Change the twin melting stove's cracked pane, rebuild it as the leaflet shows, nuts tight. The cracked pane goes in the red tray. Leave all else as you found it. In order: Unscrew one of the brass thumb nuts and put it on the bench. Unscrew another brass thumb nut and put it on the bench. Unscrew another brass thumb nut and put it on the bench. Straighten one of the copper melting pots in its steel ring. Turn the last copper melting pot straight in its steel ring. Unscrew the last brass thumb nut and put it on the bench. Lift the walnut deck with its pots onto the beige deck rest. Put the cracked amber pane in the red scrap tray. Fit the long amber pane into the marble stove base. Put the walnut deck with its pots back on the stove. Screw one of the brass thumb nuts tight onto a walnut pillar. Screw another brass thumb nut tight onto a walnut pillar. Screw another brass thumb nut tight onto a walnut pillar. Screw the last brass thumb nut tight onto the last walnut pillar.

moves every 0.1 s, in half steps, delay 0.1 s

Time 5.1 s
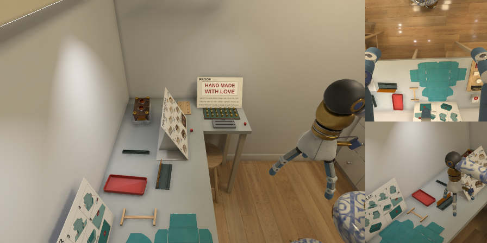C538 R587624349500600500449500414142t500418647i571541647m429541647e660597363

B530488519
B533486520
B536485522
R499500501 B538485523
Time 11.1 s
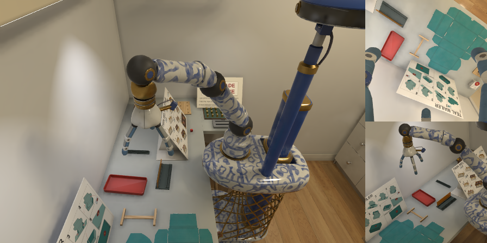C538 R476624377500600500500500400142t500418647i571541647m429541647e530597427

B509496501
B509496501
B509496501
B509496500
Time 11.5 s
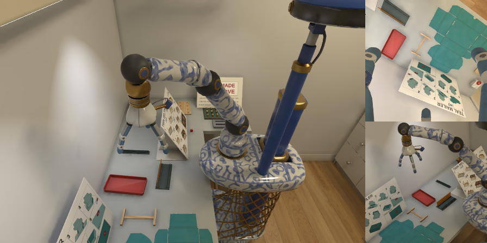C538 R472624379500600500501500400142t500418647i571541647m429541647e526597428

B508496500
B507497501
B507497501
B507497501
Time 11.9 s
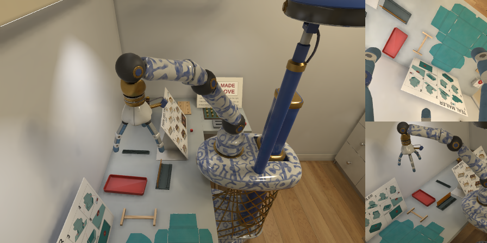C538 R468624380500600500501500400142t500418647i571541647m429541647e522597430

B506498501
B505498500
B504498500
B503498500
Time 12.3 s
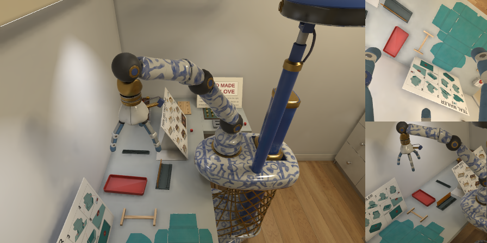C538 R466624381500600500501500400142t500418647i571541647m429541647e519597431

B503499500
hold
hold
hold
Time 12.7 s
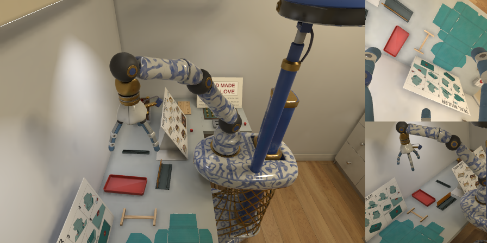C538 R465624381500600500501500400142t500418647i571541647m429541647e518597431

hold
hold
hold
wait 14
R491506524500508500500
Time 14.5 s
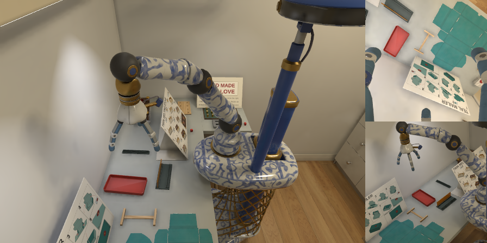C538 R465624381500600500501500400142t500418647i571541647m429541647e518597431

R481514551500518500500
R474520579500528500500
R467524593500534500500
R464526598500538500500
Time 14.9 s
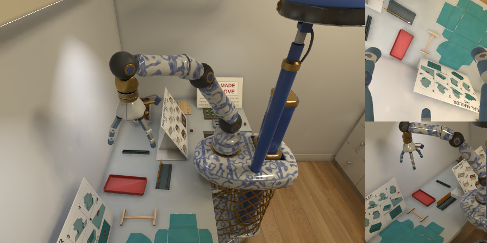C538 R461627392500600500488500401142t500418647i571541647m429541647e521593439

R466526600500538500500
R466526600500536500500
R466526600500536500500
R464528598501538501500
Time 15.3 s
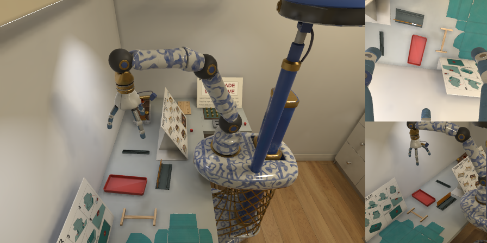C538 R454633414500600499461499408142t500418647i571541647m429541647e524590449

R464528598503538500500
R464526598501536499500
R463528600500536500500
R466528600501536501500
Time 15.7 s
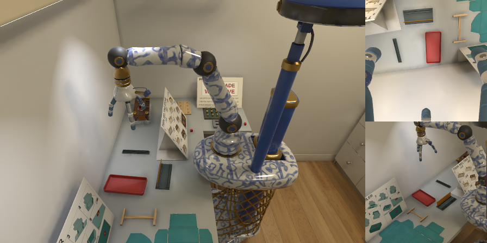C538 R446639436500600500436500423142t500418647i571541647m429541647e523590455

R467526599501538501500
R473524602501538501500
R478520605501536501500
R489514606500536500500
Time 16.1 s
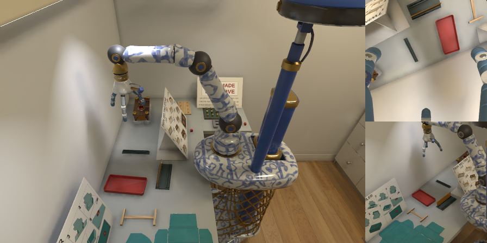C538 R439645458500600500417500445142t500418647i571541647m429541647e519592461

R498510606501538499500
R501508609503538500500
R501510609501536501500
R502510608500536500500
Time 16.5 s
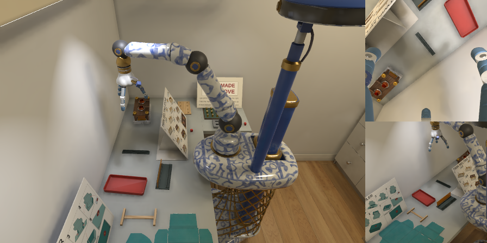C538 R437648482500600500404500471142t500418647i571541647m429541647e517594468

R502508608500536500500
R502508608503536500500
R502516605503538500500
R502542587501542501500
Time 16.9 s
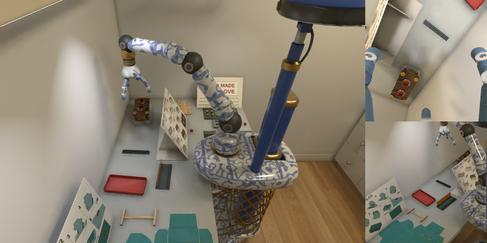C538 R438650506500600500400500498142t500418647i571541647m429541647e513599477

R502570562501544501500
R501584531500538500500
R501584507500532500500
R501566499503522500500
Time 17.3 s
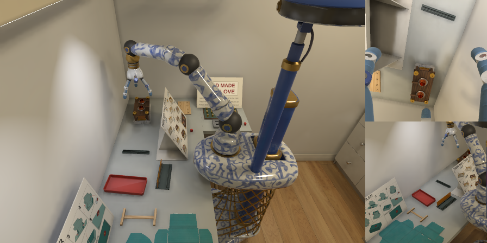C538 R438663521500600499404500529142t500418647i571541647m429541647e510603482

R500540497503512500500
R500516497500506500500
R500504500
hold
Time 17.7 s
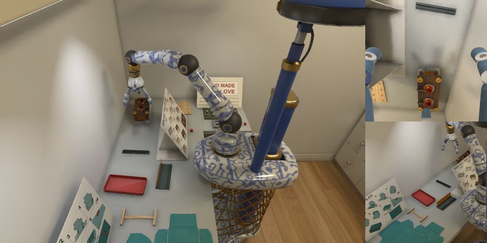C538 R438674520500600500409500541142t500418647i571541647m429541647e509604482

hold
R499512511500486500500t500503500i498499500m502499500
R503528527500470500500t500508500i493496500m507496500
R503546546501452501500t500512500i490494500m510494500
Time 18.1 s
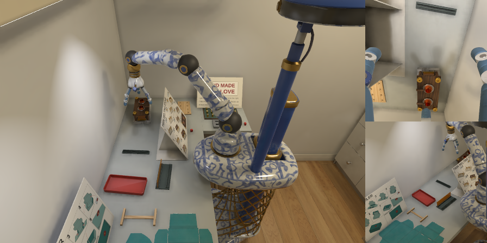C538 R438675521500600500407500537142t500419647i570541647m430541647e509604482

R505560560501436501500t500511500i490495500m509495500
R505566565499428501500t500508500i491495500m509495500
R504568568499428501500t500506500i491495500m509495500
R503568567501430501500t500505500i491494500m509495500
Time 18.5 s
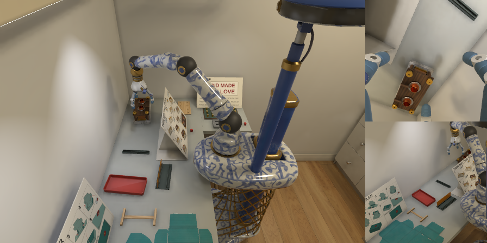C538 R439687533500600500400500492120t500432647i559534647m441534647e507610491

R505566565501428501500t500505500i491494500m509495500
R505566565501428501500t500506500i491494500m509495500
R505566565501430501500t500507500i490495500m509494500
R502558557501440501500t500508500i490495500m510494500
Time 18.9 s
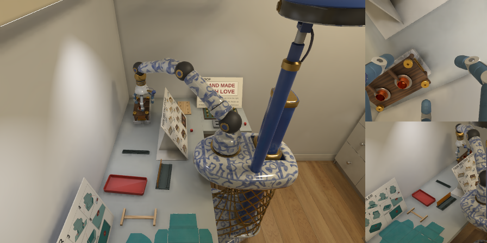C538 R440702548500600500419500441099t500439647i548527647m452528647e505622503

R503546546501452501500t500508500i490495500m510494500
R501530531501466501500t500508500i490494500m510494500
R500518518501480501500t500508500i489494500m511494500
R501508510501490501500t500509500i489493500m511494500
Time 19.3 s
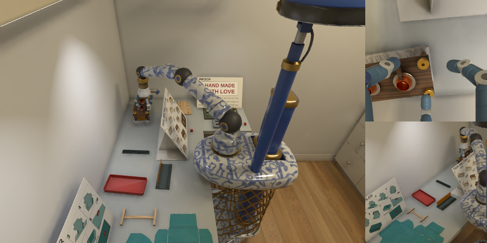C538 R441713558500600500447500415075t500448647i537521647m463521647e504633510

Rt500512500i489494500m511494500
Rt500512500i495497500m505497500
Rt500513499i496497499m505497499
Rt500510499i498499499m502499499
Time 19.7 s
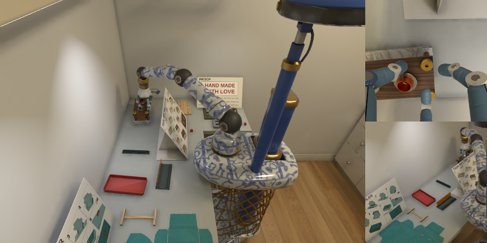C538 R441714560499600500451500413049t500461647i525515647m474515647e504634511

Rt500509497i487492495m514492495
Rt500501500i499500500m501499500
Rt500501500i499499500m501499500
R500506500t500510498i490495496m509495496
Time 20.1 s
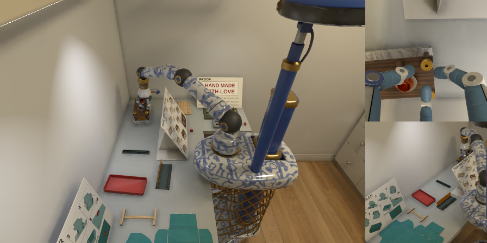C538 R441714560499600500451500413030t500472645i518510644m482510645e504634511

R499520499t500502501i503502501m497502501
R500532500t500503499i496498498m504498498
R500534500t500496502i508505503m492505503
R501532499m495503502
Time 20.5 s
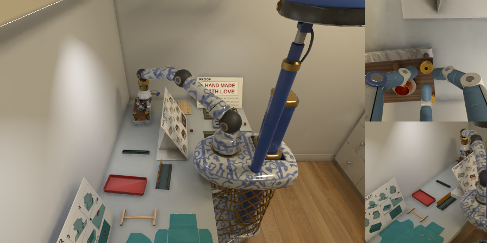C538 R441718560500600500451500413028t500475646i517510645m482510645e504636511

R500526500
R500520500i503501501
R500516500
R500512500
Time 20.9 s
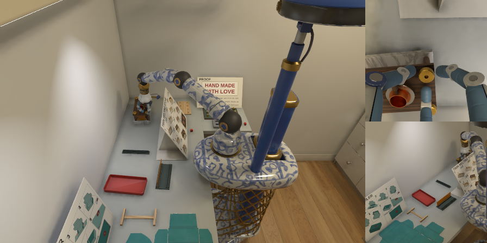C538 R441724560500600500451500413036t500473647i522513646m478513647e503638512

R500506500
R500506500499500499500
Rm499500500
hold
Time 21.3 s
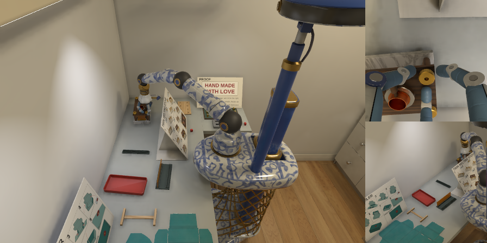C538 R441725560500600500450500413036t500474646i523513647m478513646e503639512

R501504499
R500500500
R500496500t500504500i496498500m503498500
Rt500510500i491495500m508495500
Rt500512500i490494500m510494500
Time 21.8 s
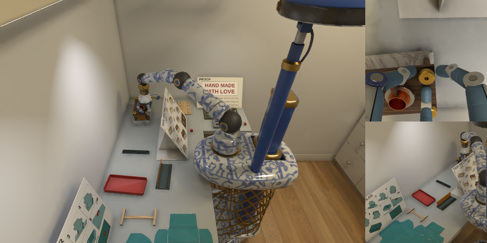C538 R441724560500600500451500413034t500475647i521512647m478513646e503639512

Rt500503499i495497498m504498499
Rt500509495i486492492m512493493
Rt500516490i477487484m519489486
Rt500519489i475485482m521488485
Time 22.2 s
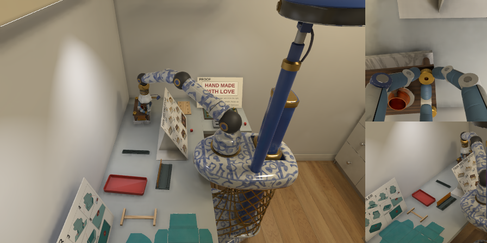C538 R441724560500600500451500413020t500482646i516509646m486508645e503639512

Rt500518490i476486483m520488487
Ri476486484
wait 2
R494496490500496500500
R487498479500494500500
R480498472500492500500m519490488
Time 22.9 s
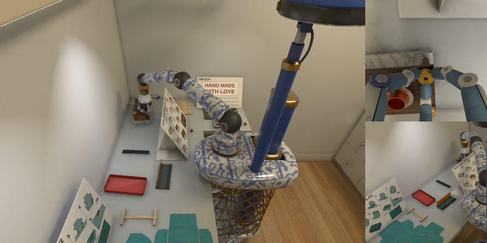C538 R441725559500600500452500412018t500481646i516507645m487506644e503639512

R478496466500490500500i477489485m518493489
R477498462499490501500
R478498460499490501500t500522489i480489487
R480498459499490501500
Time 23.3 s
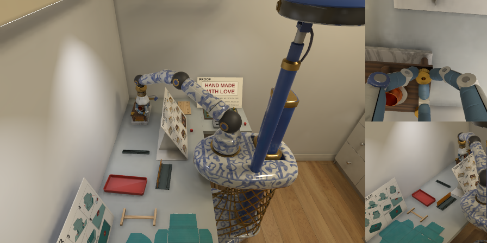C538 R437725554500600501458501409018t500479646i513507645m485504644e501638510

R480498459497488500500
R481498455497486500500
R483498454497484500500i483489488
R486498454497484500500i479490486m521492487
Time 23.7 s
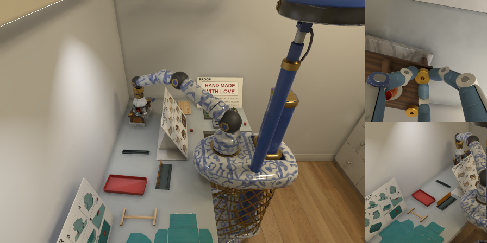C538 R434724549500600501466501406018t500477647i513506644m485504644e500637507

R489498454497484500500
R487498450497484500500
R489498448497484500500
R490500447496482501500
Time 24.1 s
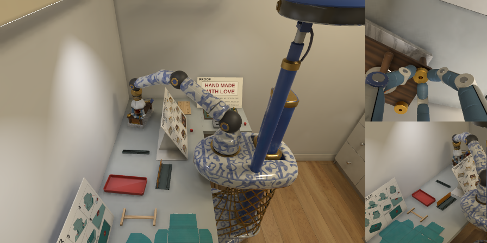C538 R432724543500600502477502403016t500473648i507504642m488502643e499634505

R493502450496482501500i490492491m515494490
R495502449497484500500
R495502446496484498500
R496502447496484498500t500531486m514494491
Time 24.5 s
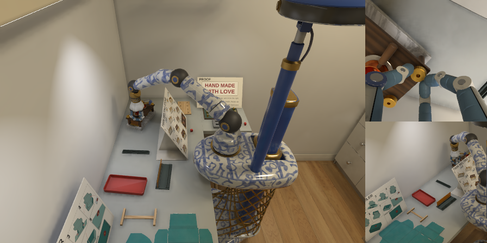C538 R431724535500600502489502401013t500470649i503504640m492503641e499630502

R499502450497484500500
R500504449497482500500i491493493
R503504449496482498500
R504502451496484498500
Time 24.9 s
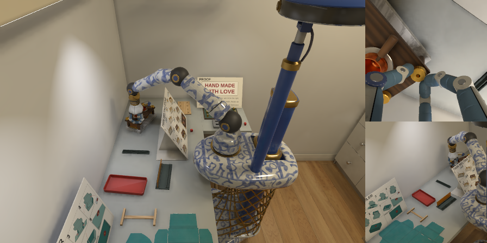C538 R431724528500600502502502400013t500470649i503504639m492503641e499627500

R504504451497484500500
R506504449497484500500
R507502451496482498500
R510502451496482498500
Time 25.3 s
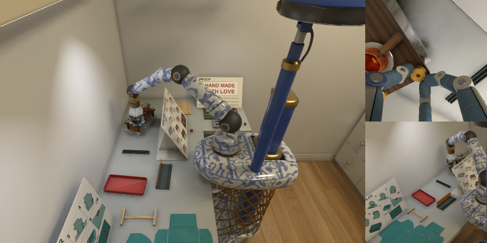C538 R432724522499600502513502401013t500470649i503504640m492503641e500623498

R510504451496484498500
R513504451497484497500
R514504453499482499500
R514502453497482500500
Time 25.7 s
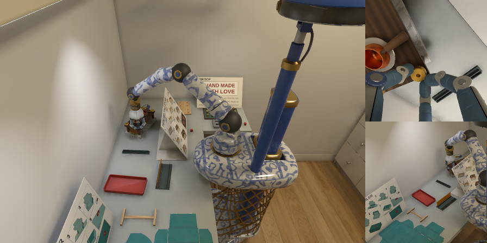C538 R434724515500600502525502403013t500470649i503504640m492503641e502620496

R517502453496484498500
R518502454496484498500i490492492
R518502457496484498500
R521502457497482497500
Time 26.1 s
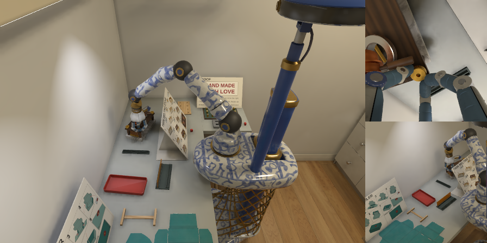C538 R437724509499600501536501407013t500470649i504504640m493503641e504616494

R522502459499482499500
R524502460499484499500
R525502462496484498500
R528502462496484498500
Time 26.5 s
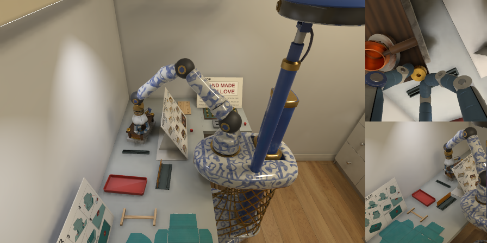C538 R441724503499600502547502412013t500470649i504504640m493503641e506613492

R528502462497484497500
R529502463497482497500
R530502465499482499500
R532502466499484499500
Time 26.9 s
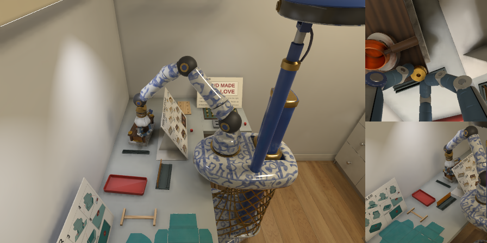C538 R446724498499600501557501418013t500470649i504504640m493503641e508609492

R530502468497484497500
R530502471497484497500
R526502475499488499500
R512502487499492499500
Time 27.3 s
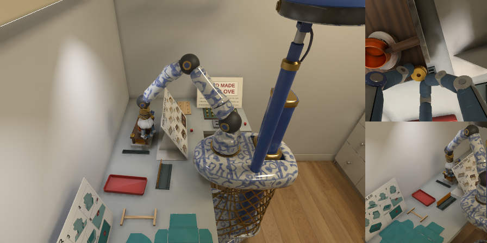C538 R451724494499600501566501425013t500470649i504504640m493503641e511606490

R496502498
R489502502
R487504503499500499500t500528487i488488490m513490490
R489504502t500525488i487486488
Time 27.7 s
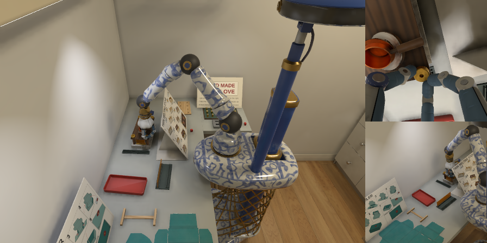C538 R451724495500600500567500426014t500475648i505509641m494508641e511607491

Rt500525488i488486490m512488490
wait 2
Rt500521490i488489492m510490492
Rt500512494i498495498m500496498
Rt500500499i511502504m489503504
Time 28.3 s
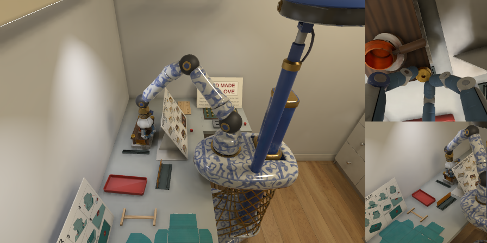C538 R450724495501600500567499426015t500478647i506511641m494510642e510608492

Rt500496500i516504505m485505505
Rt500494500i518504505m484505505
Ri516503504m489502503
Rt500498500i507499501m495500501
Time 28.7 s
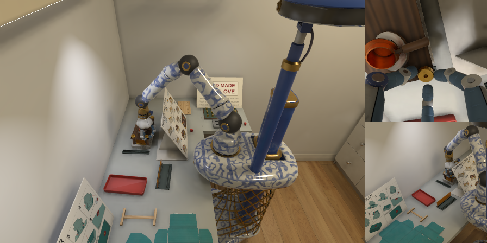C538 R449724495500600500567500426032t500475647i518515646m482514646e510608492

Ri501498500
R500492500t500501500
R500478500i498499500
R500464500
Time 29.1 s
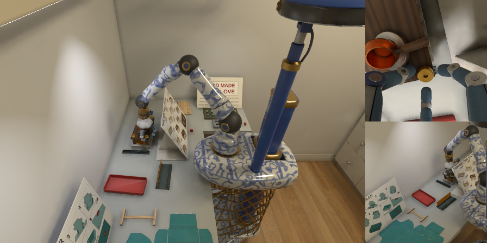C538 R449724495500600500567500426039t500473646i525514647m477514647e510607491

R500456500
R500460500
R500472500
R500484500
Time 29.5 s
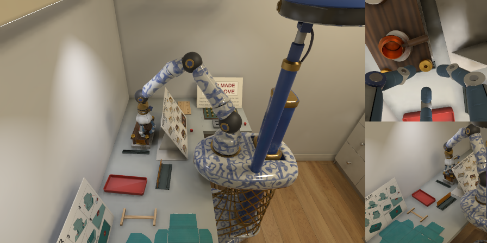C538 R449715495500600500567500426038t500474646i524514647m477514647e514604490

R500494500
hold
hold
R497500500500516500500
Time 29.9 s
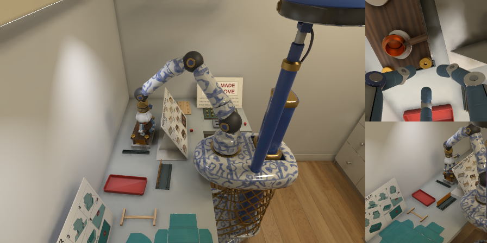C538 R449713495500600500567500426038t500474646i524514647m477514647e515603490

R494500500500536500500
R492500499500560500500
R489500502500580500500
R487500503500590500500
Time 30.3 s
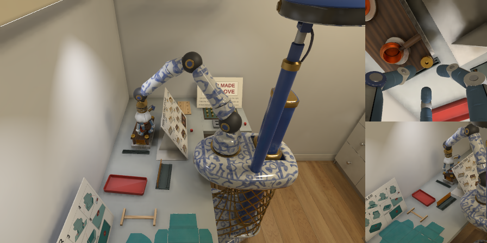C538 R448713495500600500538500407038t500474646i523514647m477514647e514603488

R487500501500594500500
R487500501501594499500
R486500502501594499500
R486500502500594500500
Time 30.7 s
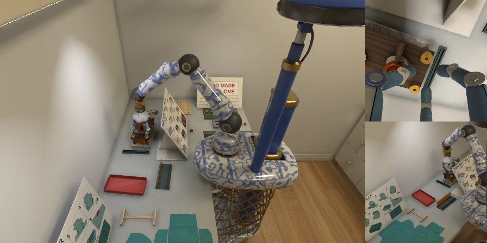C538 R445713495501600500468500405038t500474646i523514647m477514647e510603483

R487500501500594500500
R487500501500594500500
R486500502500592500500
R487500503501592499500
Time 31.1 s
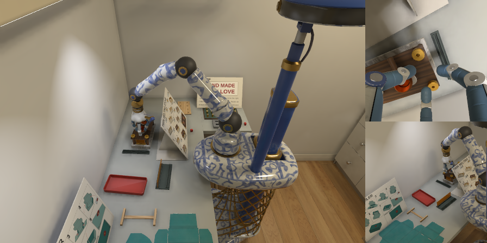C538 R442713495500600499413500451038t500474646i523514647m477514647e506605478

R489500502501594499500
R487500501501594501500
R486500502501594501500
R487500501500594500500
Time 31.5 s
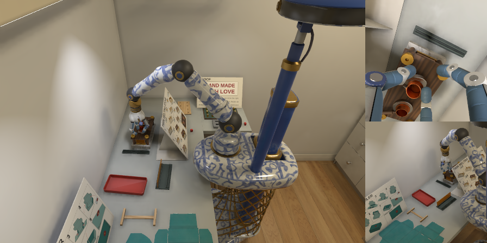C538 R439713496500600500402500520038t500474646i523514647m477514647e503606472

R487500501500594500500
R487502501501594499500
R486500502501594499500
R486500502501592501500
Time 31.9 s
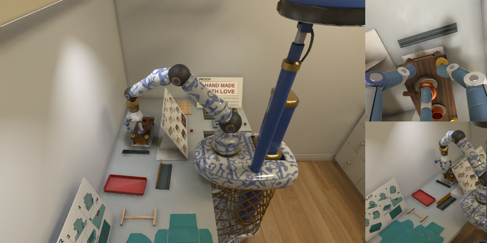C538 R436713496501600500440501580038t500474646i523514647m477514647e499609467

R487500503501592501500
R489500502500594500500
R487502501500594500500
R487500501501594499500
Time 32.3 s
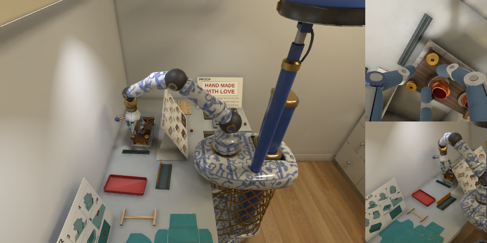C538 R433713497500600499507501600038t500474646i523514647m477514647e496612463

R487500501501594499500
R487500501501592501500
R487500501501586501500
R489500502501574499500
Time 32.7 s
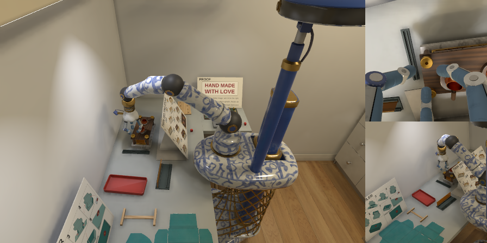C538 R430714497500600500571500571038t500474646i523514647m477514647e493616458

R491502502501560499500
R496502501500540500500
R497500500500524500500
R497498500500512500500
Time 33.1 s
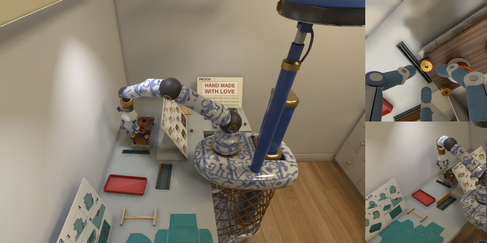C538 R428714497501600500593500538038t500474646i523514647m477514647e490620456

hold
hold
R503514500
R503528500
